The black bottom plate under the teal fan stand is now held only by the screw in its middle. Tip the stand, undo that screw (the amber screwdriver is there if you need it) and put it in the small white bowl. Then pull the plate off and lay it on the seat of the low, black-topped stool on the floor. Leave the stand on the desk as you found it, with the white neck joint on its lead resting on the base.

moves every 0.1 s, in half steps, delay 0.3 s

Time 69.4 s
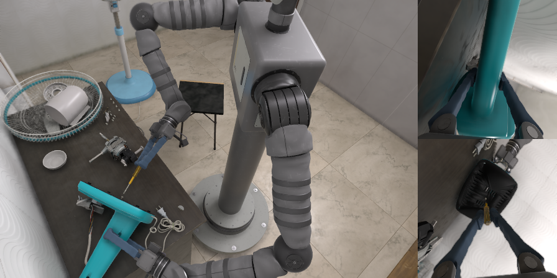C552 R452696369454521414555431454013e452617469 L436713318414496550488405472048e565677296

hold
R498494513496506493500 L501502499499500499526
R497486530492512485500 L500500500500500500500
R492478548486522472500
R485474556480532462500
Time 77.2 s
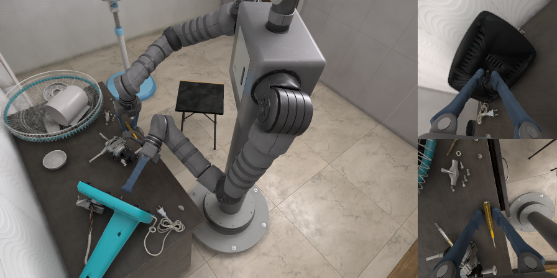C552 R426728439485599503583511554025e472661512 L443703349460530413473586542017e530702351

R501464501
R498440504
R502424517
R506412537
R510414563e503452561
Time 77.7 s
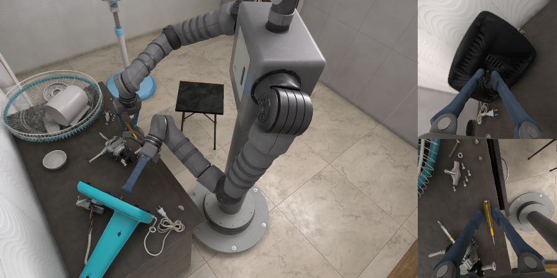C552 R426725439485599503583511554026e471660512 L443703349460530413473586542017e530702351

R512422583
R513436587
R512446583
R509458567
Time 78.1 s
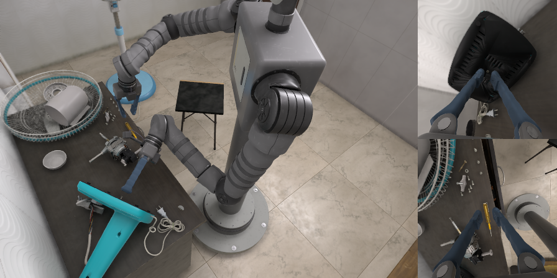C552 R427710446485599503583511554026e469652519 L443703349460530413473586543017e530702351

R507470550
R505482533
hold
hold
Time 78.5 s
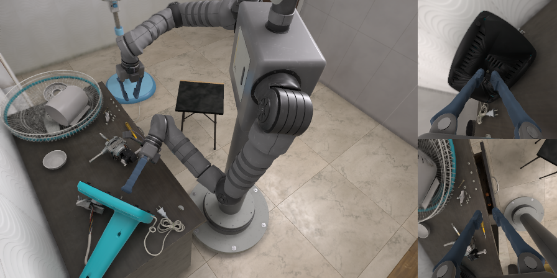C552 R429700460485599503583511554026e474645532 L443703349460530413473586543017e530702351

hold
L495502494500500500497
L491504487500500500496
L487506482
L490506482
